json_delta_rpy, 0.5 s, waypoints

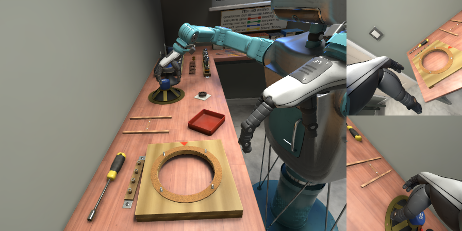R 540 -322 976, 0 0 -100, 100 -4 0, 72, tips 15 3 124, 21 90 126, 4 90 125. L 390 291 1090, 0 0 -100, -100 0 0, 96, tips 15 12 123, 21 -106 124, 4 -106 125. Base. Camera 575 529 1310, -3 -85 -53, -99 10 -10

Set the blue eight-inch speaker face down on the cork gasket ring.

{"right": {"position": {"x": 21.4, "y": -123.4, "z": -12.1}, "rotation": {"roll": -0.2, "pitch": 0.2, "yaw": 2.1}, "thumb": {"thumb_x": 0.1, "thumb_y": -0.3, "thumb_z": 0.0}, "index": {"index_x": 0.0, "index_y": 0.2, "index_z": 0.0}, "middle": {"middle_x": 0.0, "middle_y": 0.2, "middle_z": 0.0}}, "left": {"position": {"x": 0.0, "y": -0.1, "z": 0.0}, "rotation": {"roll": 0.1, "pitch": 0.0, "yaw": 0.0}}}
